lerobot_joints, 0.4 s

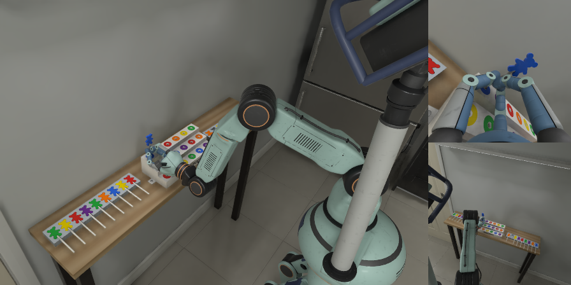R joints -29 54 105 27 -79 56, 637 246 117, 100 4 2, 3 -91 41, 0, tips 0 -7 146, -7 -1 133, -8 7 146. Torso joints 291. Base. Camera -58 828 908, 44 -63 -64, -77 -63 9
{"j1.pos": -29.1, "j2.pos": 53.6, "j3.pos": 105.1, "j4.pos": 27.2, "j5.pos": -78.8, "j6.pos": 55.6, "grip.pos": 0, "thumb_x.pos": 0.0, "thumb_y.pos": -7.3, "thumb_z.pos": 145.8, "index_x.pos": -6.8, "index_y.pos": -1.4, "index_z.pos": 133.0, "middle_x.pos": -7.6, "middle_y.pos": 7.1, "middle_z.pos": 145.5, "t1.pos": 291.3, "forward.pos": 0.0, "left.pos": 0.0, "turn_left.pos": 0.0}

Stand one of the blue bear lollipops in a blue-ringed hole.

{"j1.pos": -29.1, "j2.pos": 54.0, "j3.pos": 104.9, "j4.pos": 27.1, "j5.pos": -79.0, "j6.pos": 55.7, "grip.pos": 0, "thumb_x.pos": 0.0, "thumb_y.pos": 4.3, "thumb_z.pos": 139.2, "index_x.pos": -6.3, "index_y.pos": -3.4, "index_z.pos": 133.9, "middle_x.pos": 2.2, "middle_y.pos": -2.8, "middle_z.pos": 137.8, "t1.pos": 291.3, "forward.pos": 0.0, "left.pos": 0.0, "turn_left.pos": 0.0}
